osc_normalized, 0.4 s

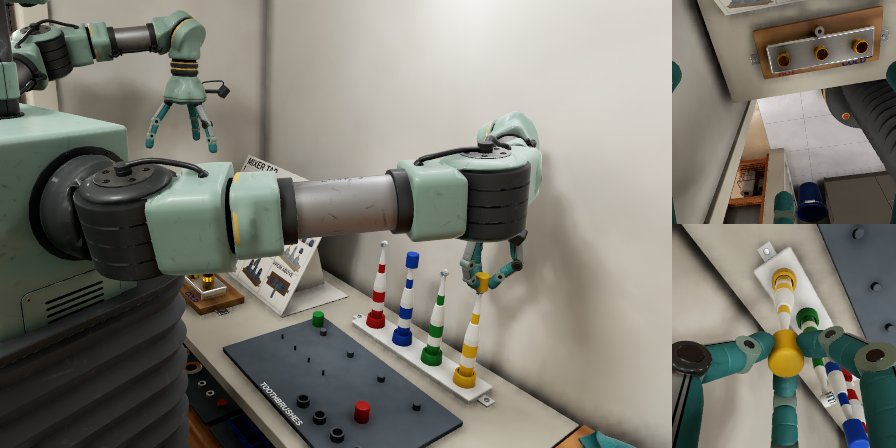R 547 -458 220, 0 1 -100, -14 99 1, 17, tips 0 -16 145, 15 10 145, -13 8 145. L 576 271 338, 0 0 -100, 0 -100 0, 142, tips 0 82 147, 71 -41 147, -71 -41 147. Base. Camera -285 -644 593, 81 47 -34, 52 -85 7

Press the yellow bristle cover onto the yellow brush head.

[0.000, 0.000, -0.135, 0.000, 0.000, 0.000, 0.52, 0.000, 0.000, 0.000, 0.000, 0.000, 0.000, 0.000, 0.000, 0.000, 0.000, 0.000, 0.000, 0.000, 0.000, 0.000, -1.00, 0.000, 0.000, 0.000, 0.000, 0.000, 0.000, 0.000, 0.000, 0.000, 0.000, 0.000, 0.000]
